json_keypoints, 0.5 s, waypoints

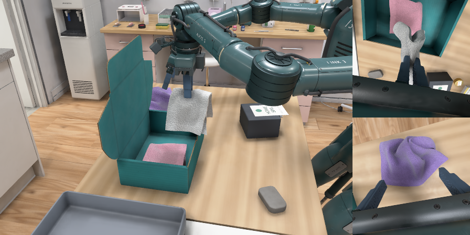R 679 -201 904, 35 -1 -94, -1 -100 0, 110. L 529 156 1028, 0 -1 -100, 1 -100 1, 8. Base. Camera 371 948 1411, 21 -84 -50, -97 -22 -3
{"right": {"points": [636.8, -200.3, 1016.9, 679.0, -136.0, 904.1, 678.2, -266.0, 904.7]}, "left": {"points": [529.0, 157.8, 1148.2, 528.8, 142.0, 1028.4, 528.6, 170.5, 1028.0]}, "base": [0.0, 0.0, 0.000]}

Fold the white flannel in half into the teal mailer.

{"right": {"points": [636.8, -200.4, 1016.9, 678.9, -136.1, 904.2, 678.2, -266.0, 904.6]}, "left": {"points": [579.3, 142.5, 1143.4, 580.0, 125.9, 1024.0, 579.8, 150.1, 1023.0]}, "base": [-0.1, 0.0, 0.000]}
